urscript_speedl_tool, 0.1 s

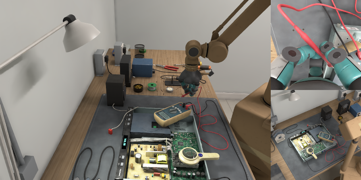R 272 560 936, 4 100 -1, -49 1 -87, 6, tips 0 -13 117, 16 9 123, -8 5 119. Camera 1471, 0 51 86, 100 0 0

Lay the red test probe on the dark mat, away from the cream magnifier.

speedl(in_tool([-0.036, -0.103, 0.137, 0.00, -0.04, 0.02]), a=5)
rq_move(255)
set_thumb([0.000, 0.000, 0.000])
set_index([0.000, 0.000, 0.000])
set_middle([0.000, 0.000, 0.000])
